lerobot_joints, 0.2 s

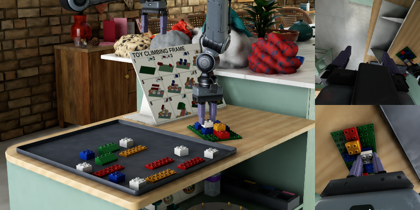R joints 39 42 -95 71 -39 -21 50, 350 -314 54, 0 0 -100, -87 49 0, 30. L joints 23 -6 -13 82 1 -106 13, 546 118 326, 0 0 -100, 0 -100 0, 94. Torso joints 682. Base. Camera -1076 -1389 540, 72 66 -24, 68 -74 0
{"right_j1.pos": 39.4, "right_j2.pos": 42.2, "right_j3.pos": -95.0, "right_j4.pos": 71.4, "right_j5.pos": -38.8, "right_j6.pos": -21.2, "right_j7.pos": 49.8, "right_grip.pos": 32, "left_j1.pos": 23.2, "left_j2.pos": -5.5, "left_j3.pos": -13.5, "left_j4.pos": 81.8, "left_j5.pos": 1.1, "left_j6.pos": -105.7, "left_j7.pos": 13.5, "left_grip.pos": 100, "t1.pos": 681.7, "forward.pos": 0.0, "left.pos": 0.0, "turn_left.pos": 0.0}

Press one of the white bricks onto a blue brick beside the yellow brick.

{"right_j1.pos": 39.1, "right_j2.pos": 41.8, "right_j3.pos": -95.1, "right_j4.pos": 70.5, "right_j5.pos": -38.4, "right_j6.pos": -21.0, "right_j7.pos": 49.5, "right_grip.pos": 22, "left_j1.pos": 23.2, "left_j2.pos": -5.5, "left_j3.pos": -13.5, "left_j4.pos": 81.8, "left_j5.pos": 1.1, "left_j6.pos": -105.7, "left_j7.pos": 13.4, "left_grip.pos": 100, "t1.pos": 681.7, "forward.pos": 0.0, "left.pos": -0.1, "turn_left.pos": 0.0}
